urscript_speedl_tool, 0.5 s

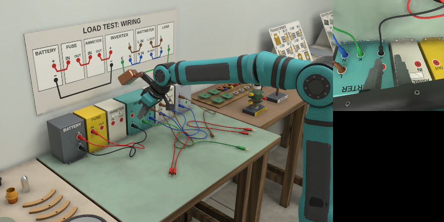R -95 620 1326, -45 85 27, -50 1 -87, 24. Camera 742, 0 42 91, 100 0 0

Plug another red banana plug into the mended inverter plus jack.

speedl(in_tool([0.109, 0.107, -0.027, -0.62, 0.20, -1.20]), a=5)
rq_move(200)
